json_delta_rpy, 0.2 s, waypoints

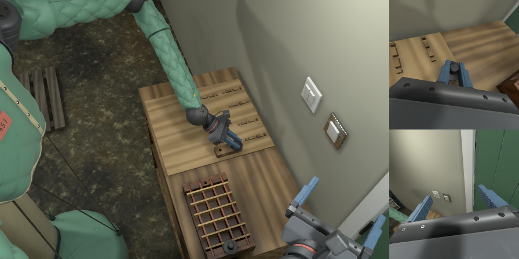R 879 -305 691, 65 75 -12, 76 -65 7, 110. L 801 240 54, 77 -26 -58, -33 -95 0, 19. Camera 612 -566 1285, 1 58 -81, 100 -2 0

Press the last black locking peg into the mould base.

{"right": {"position": {"x": -0.1, "y": 0.8, "z": 0.3}, "rotation": {"roll": 0.0, "pitch": -0.1, "yaw": 0.0}}, "left": {"position": {"x": 0.1, "y": 0.1, "z": 5.4}, "rotation": {"roll": 0.0, "pitch": -0.1, "yaw": 0.0}, "grip": 0.00}}
